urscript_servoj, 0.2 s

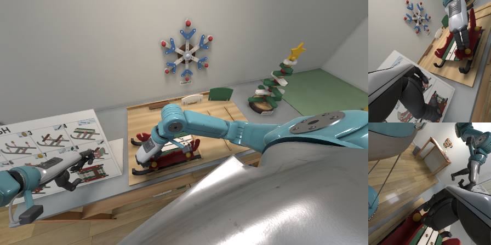R joints 31 29 -46 128 52 -82 -22, 330 -43 127, 12 -1 -99, 7 100 0, 11, tips 15 33 124, 24 59 125, 7 60 125. L joints 69 61 -79 130 57 -55 28, 399 157 166, 0 -1 -100, -70 71 0, 27, tips 16 -18 107, 16 -76 108, 6 -43 74. Torso joints 365. Base. Head -35 52. Camera 111 -43 594, 51 -35 -79, -57 -82 0
servoj([0.5396, 0.5051, -0.8085, 2.2410, 0.9051, -1.4276, -0.3795]) # right
rq_move(225) # right
set_thumb([0.015, 0.033, 0.124]) # right
set_index([0.024, 0.059, 0.125]) # right
set_middle([0.007, 0.060, 0.125]) # right
servoj([1.2057, 1.0666, -1.3801, 2.2697, 0.9930, -0.9569, 0.4919]) # left
rq_move(183) # left
set_thumb([0.016, -0.018, 0.107]) # left
set_index([0.016, -0.076, 0.108]) # left
set_middle([0.006, -0.043, 0.074]) # left
set_torso([0.365])
set_base([0.000, 0.000, 0.0000])
set_head([-0.6075, 0.9069])

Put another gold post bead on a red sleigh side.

servoj([0.5394, 0.5048, -0.8087, 2.2402, 0.9055, -1.4272, -0.3800]) # right
rq_move(217) # right
set_thumb([0.015, 0.033, 0.123]) # right
set_index([0.024, 0.061, 0.125]) # right
set_middle([0.007, 0.061, 0.126]) # right
set_index([0.016, -0.077, 0.108]) # left
set_base([0.000, 0.000, 0.0001])
